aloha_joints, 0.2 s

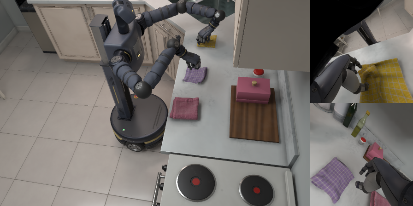R joints 103 47 -77 115 -107 87 -120, 526 -152 1037, 5 1 -100, 99 12 5, 12, tips 15 28 125, 15 66 126, 7 44 74, -10 40 66, -22 39 60. L joints 97 33 -91 63 128 -112 -112, 535 216 943, 0 0 -100, 87 50 0, 34, tips 15 -13 124, 15 -80 125, 6 -44 74, -10 -40 66, -21 -39 60. Torso joints 572. Base. Camera 714 -1357 2196, -24 60 -77, 96 24 -11
[1.698, 0.584, -1.592, 1.100, 2.235, -1.954, -1.955, 0.35, 0.015, -0.013, 0.124, 0.015, -0.080, 0.125, 0.006, -0.044, 0.074, -0.010, -0.040, 0.066, -0.021, -0.039, 0.060, 1.803, 0.825, -1.343, 2.003, -1.869, 1.521, -2.095, 0.13, 0.015, 0.028, 0.125, 0.015, 0.066, 0.126, 0.007, 0.044, 0.074, -0.010, 0.040, 0.066, -0.022, 0.039, 0.060, 0.572, 0.000, 0.000, 0.000]

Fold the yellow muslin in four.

[1.698, 0.586, -1.592, 1.103, 2.235, -1.953, -1.954, 0.34, 0.015, -0.015, 0.124, 0.015, -0.078, 0.125, 0.006, -0.044, 0.074, -0.010, -0.040, 0.065, -0.021, -0.039, 0.060, 1.803, 0.825, -1.343, 2.003, -1.870, 1.521, -2.095, 0.13, 0.015, 0.027, 0.125, 0.015, 0.066, 0.126, 0.007, 0.044, 0.074, -0.010, 0.040, 0.066, -0.021, 0.039, 0.060, 0.572, 0.000, 0.000, 0.000]
